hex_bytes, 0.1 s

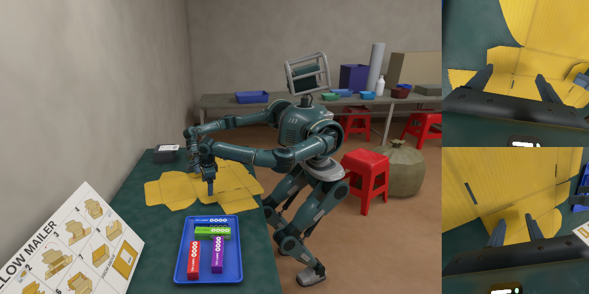R -144 638 1184, 18 81 -55, 26 -58 -77, 41. L -83 610 989, -5 99 15, -30 -15 94, 90. Base. Camera 672, -1 39 92, 100 4 0

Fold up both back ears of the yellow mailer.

8008008008008008009E97FF7A88308558057FE2ED800800800
